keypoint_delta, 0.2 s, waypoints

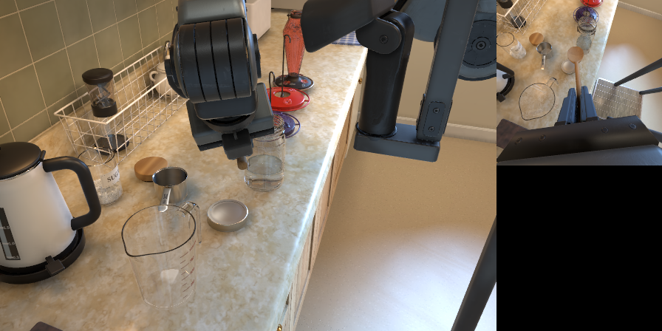R -16 318 531, 6 78 62, 97 -19 13, 11. Camera 621, 0 55 83, 100 1 0

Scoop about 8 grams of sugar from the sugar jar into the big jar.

R481444525506516476484519478
